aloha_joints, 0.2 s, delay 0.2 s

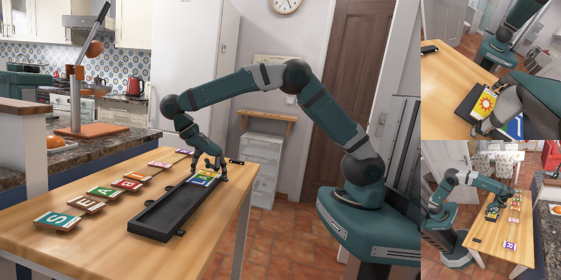R joints 1 39 76 103 -160, 513 -36 24, -6 -20 -98, -96 30 0, 64, tips 15 -7 124, 15 100 125, 6 43 72. Torso joints 480. Camera 512 761 308, 1 -98 -22, -99 -3 10
[0.023, 0.681, 1.335, 1.800, -2.792, 0.67, 0.015, -0.007, 0.124, 0.015, 0.100, 0.125, 0.006, 0.043, 0.072, 0.480]

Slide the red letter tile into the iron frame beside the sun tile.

[-0.001, 0.627, 1.239, 1.876, -2.609, 0.63, 0.015, -0.005, 0.125, 0.015, 0.098, 0.125, 0.006, 0.043, 0.073, 0.480]
